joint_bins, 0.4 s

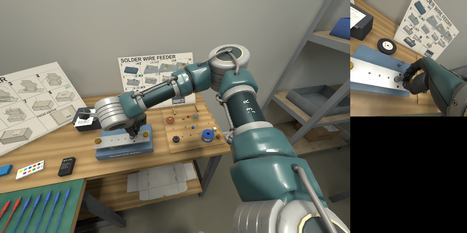R joints 104 34 -109 115 63 -93 119, 521 -89 115, 0 0 -100, 81 -59 0, 12, tips 15 31 124, 23 57 126, 6 59 125, -11 43 56, -22 42 51. Torso joints 607. Base. Head -31 44. Camera 124 -45 552, 61 -37 -70, -52 -86 0

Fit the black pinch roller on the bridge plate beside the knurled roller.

127 128 127 127 126 129 127 0 128 128 128 128 128 128 128 128 128 128 128 128 128 128 128 128 128 128 128 128 128
